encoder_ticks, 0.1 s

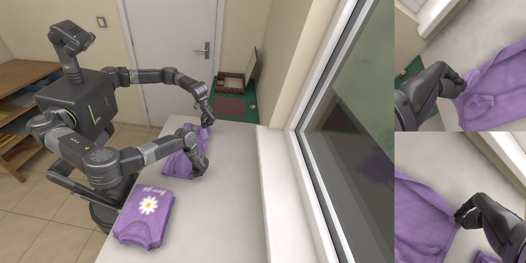R joints 99 26 -103 81 -103 69 -118, 577 -111 44, -31 2 -95, 95 -5 -31, 0, tips 15 40 125, 22 50 126, 7 52 126, -13 47 121, -27 49 110. L joints 88 33 -77 82 69 -84 45, 580 158 95, -32 1 -95, -95 4 32, 0, tips 13 -41 124, 22 -48 125, 4 -49 126, -12 -47 121, -28 -49 109. Torso joints 221. Base. Camera 666 -626 749, -12 74 -66, 99 16 1
3171,2349,872,2970,877,2828,704,0,15,40,125,22,50,126,7,52,126,-13,47,121,-27,49,110,3051,2423,1169,2983,2834,1091,2565,0,13,-41,124,22,-48,125,4,-49,126,-12,-47,121,-28,-49,109,221,0,0,2048

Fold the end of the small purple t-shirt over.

3166,2343,876,2954,901,2841,687,0,21,86,96,18,24,111,5,38,119,-13,48,121,-27,49,110,3039,2426,1167,2991,2850,1069,2577,1,22,-83,97,18,-23,111,6,-34,117,-12,-47,121,-28,-49,109,221,0,0,2048
